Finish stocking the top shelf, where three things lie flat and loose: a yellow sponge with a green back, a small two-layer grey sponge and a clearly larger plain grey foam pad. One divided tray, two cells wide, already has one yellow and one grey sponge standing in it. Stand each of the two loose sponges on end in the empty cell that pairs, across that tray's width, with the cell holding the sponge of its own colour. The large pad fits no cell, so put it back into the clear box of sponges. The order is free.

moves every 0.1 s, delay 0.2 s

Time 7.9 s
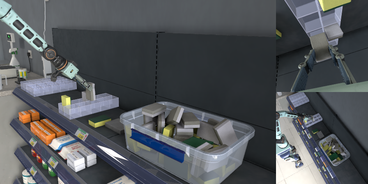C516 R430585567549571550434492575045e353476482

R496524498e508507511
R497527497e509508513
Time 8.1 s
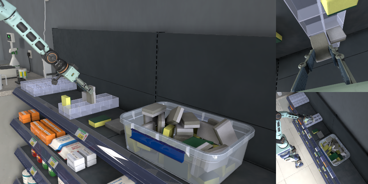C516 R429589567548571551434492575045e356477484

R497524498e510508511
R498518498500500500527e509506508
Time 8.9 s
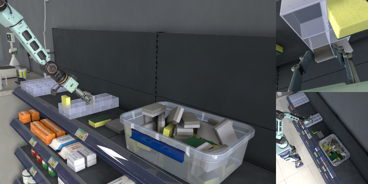C516 R428600566548571551434492575072e360480489

hold
R491496491
R485492481
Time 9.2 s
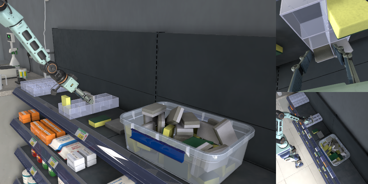C516 R428600566548571551434492575072e360480489

R490486469500500499500
R501485460499500499504
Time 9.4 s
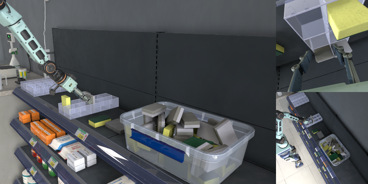C516 R425599562548571551434492574072e358478485

R511490456498500498500
R519495453498501498507
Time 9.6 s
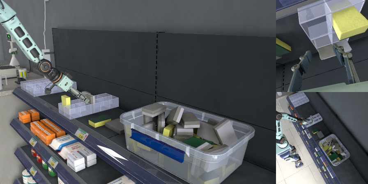C516 R424595554549571551434493574073e358474478

R523501455498501498500
R526504454
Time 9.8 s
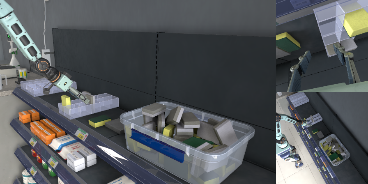C516 R428594544550571550434495575080e360472472

R526507456498500498500
R525509457
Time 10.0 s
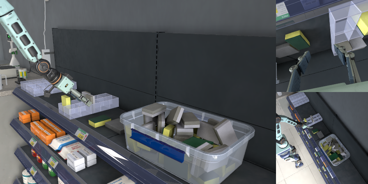C516 R433595534551571549434496575080e364470467

R521511467498500498500
R516512478498501499503
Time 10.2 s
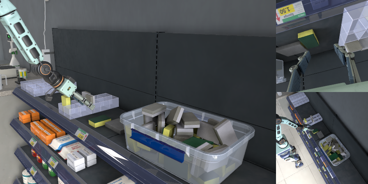C516 R438597524552571548434498575080e368470464

R509509489499501499500
hold
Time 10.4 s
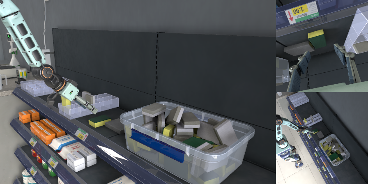C516 R441599519553571547434499575080e371471465

hold
hold
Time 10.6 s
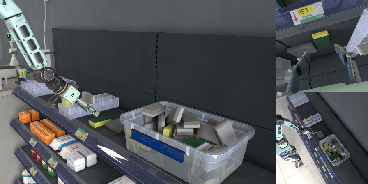C516 R442600518553571547434500575083e372471465

hold
hold
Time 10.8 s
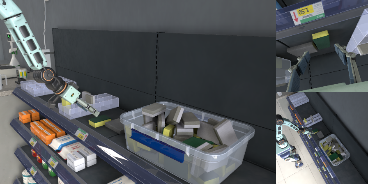C516 R442600518553571547434500575083e372471466

R503516507
R507531513500501500500
R508533513
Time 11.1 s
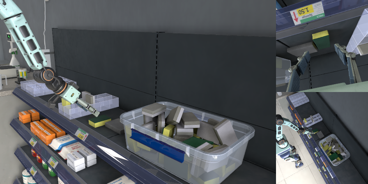C516 R442600519553570547434500575083e373473469

R505524507
R502512502
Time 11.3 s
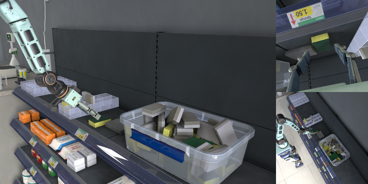C516 R444608522553571546435500576083e378478477

hold
hold
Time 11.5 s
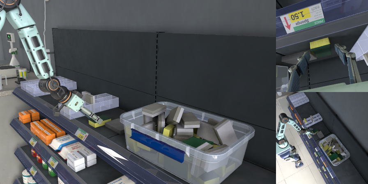C516 R445613523554571546435500576083e381480480

R500499499500500500462
R500500500
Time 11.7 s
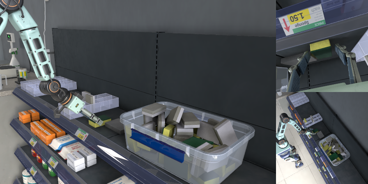C516 R445613523554571546435500576083e381480480

hold
hold
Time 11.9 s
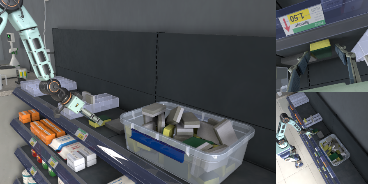C516 R445613523554571546435500576077e381480480

hold
hold
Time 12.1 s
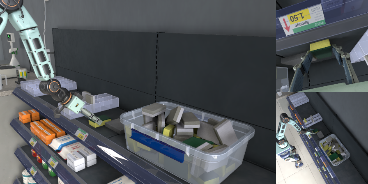C516 R445613523554571546435500576053e381480480

hold
hold
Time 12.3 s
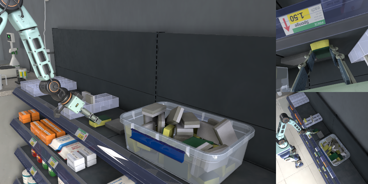C516 R445613523554571546435500576046e380480480

R500488500501501501500
R499473500502503503500
R497458501507510507500
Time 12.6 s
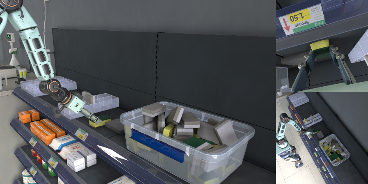C516 R445612523554571546435500576046e379479478

R494449502513517511500
R490452504516521514500
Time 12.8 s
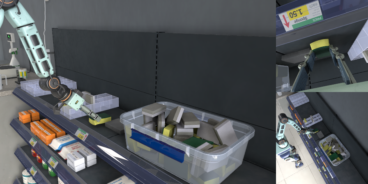C516 R445605523553571546438496578046e374474470

R486458506517523516500
R485467508517522515500
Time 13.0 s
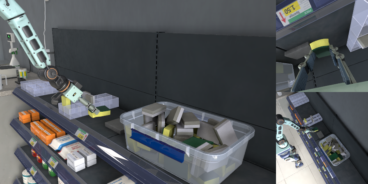C516 R443594524554571546451482585046e367469460

R485474508516521514500
R486480507515520514500
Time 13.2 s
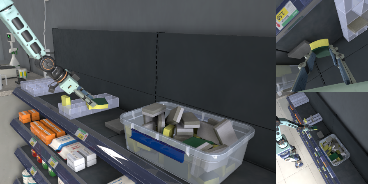C516 R440585525553571546470465589046e362467454

R486484507515518513500
R486487506514518512500
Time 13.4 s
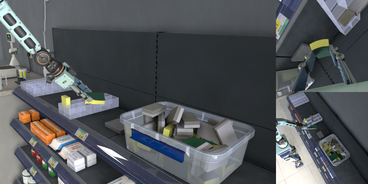C516 R437580527553571546487453587046e358466450

R484487507515520513500
R482487509517523515500
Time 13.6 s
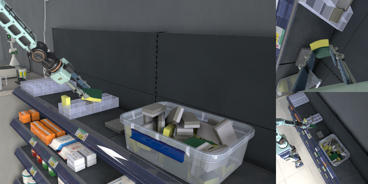C516 R434577528553571547504443582046e357465447

R482490509517523516500
R482492509518524517500
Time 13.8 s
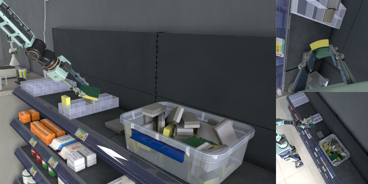C516 R431574530554570547522435573046e355465444

R482494509518523516500
R482496509517523516500
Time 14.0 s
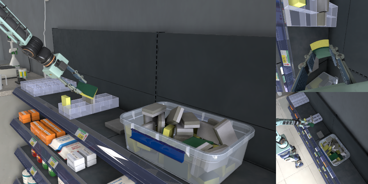C516 R427572532554571546542430558046e354465442

R482498509517523517500
R482499510517523516500
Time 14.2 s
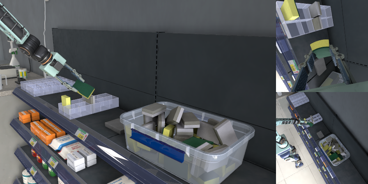C516 R423571534554570546559429539046e354465442

R483501510518523515500
R483503510518523516500
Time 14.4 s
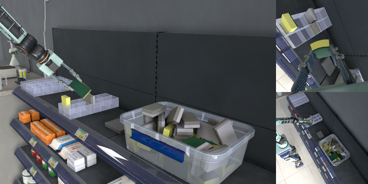C516 R419570536553571546572434518046e353465442

R484506509517523516500
R485507509517523516500
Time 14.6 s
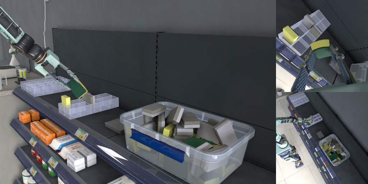C516 R415571538554570547581441496046e353465443

R485510510518523516500
R487512510518523516500
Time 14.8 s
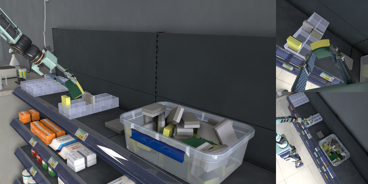C516 R412572540554571546584453474046e353465445

R489516509517523516500
R492519508517522516500
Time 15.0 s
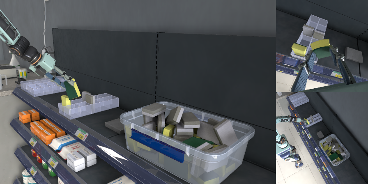C516 R409574542554570547584464459046e353465447

R496519507514518513500
R499516504510513509500
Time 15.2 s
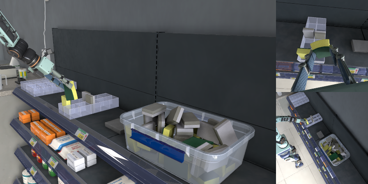C516 R407578545554571546576484437046e354466453

R500508502505506505500
R500503500501502502500
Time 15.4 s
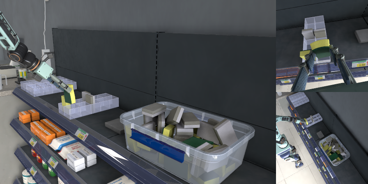C516 R406582546553571547569496427046e354467457

hold
hold
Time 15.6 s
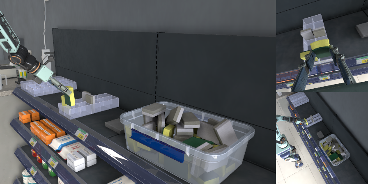C516 R406583546553571547566500425046e354467458

R500502501e497501504
R500506502498499501500
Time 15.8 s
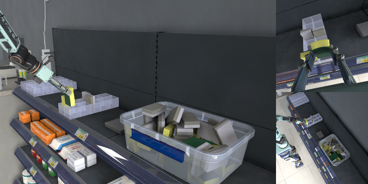C516 R406584546553571546566500425046e354467458

R498513502
R499519499
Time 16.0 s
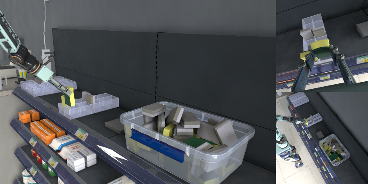C516 R406584546553571546566500425046e354467460

R498524498
R498527498
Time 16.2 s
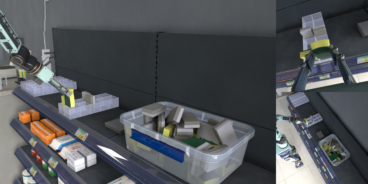C516 R406588547552572545567499425046e354468463

R498524498
R499519498500500500524
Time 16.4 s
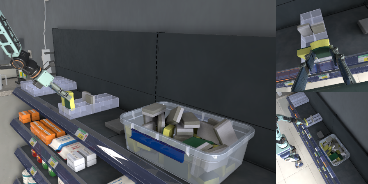C516 R405593546552572545567499425046e355470468

R499509499
R500503500
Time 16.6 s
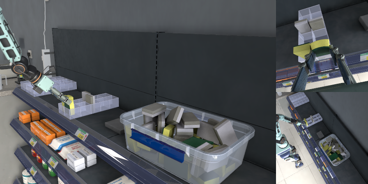C516 R405598546552572546567499425046e356471472

hold
R500500500
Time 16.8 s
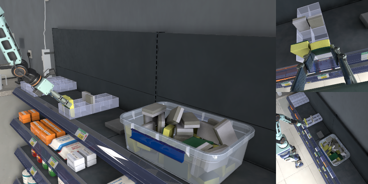C516 R405599546552572546567499425058e356472473

hold
hold
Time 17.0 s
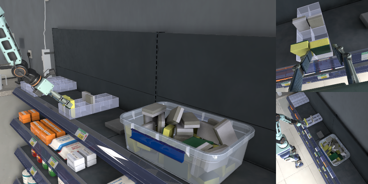C516 R405599546552572546567499425070e356472473

hold
R490496491
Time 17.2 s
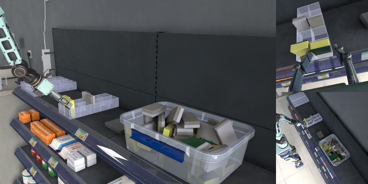C516 R405599546552572546567499425070e356472473

R482491482500501501500
R490484480500508504500
